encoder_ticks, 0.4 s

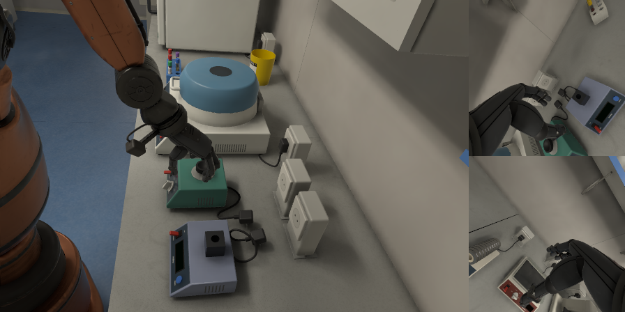R joints -35 40 6 97 -67 44 83, 498 100 433, 0 0 -100, 100 0 0, 81, tips 13 -10 103, 18 89 104, 3 90 105, -11 90 102. L joints 6 22 -64 131 38 -9 -18, 175 548 289, -12 -10 -99, -10 -99 11, 49, tips 13 -9 104, 20 -70 105, 5 -70 105, -9 -34 56. Torso joints 323. Camera 643 514 730, -75 19 -64, 15 98 12
1655,2500,2113,3153,1285,2547,2991,81,13,-10,103,18,89,104,3,90,105,-11,90,102,2122,2302,1323,3536,2483,1951,1845,49,13,-9,104,20,-70,105,5,-70,105,-9,-34,56,323

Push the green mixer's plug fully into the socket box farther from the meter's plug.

1655,2500,2114,3152,1287,2549,2989,81,13,-10,103,18,89,104,3,90,105,-11,90,102,2157,2663,1156,3348,2650,2240,2115,49,13,-8,104,20,-70,105,5,-70,105,-9,-34,55,322
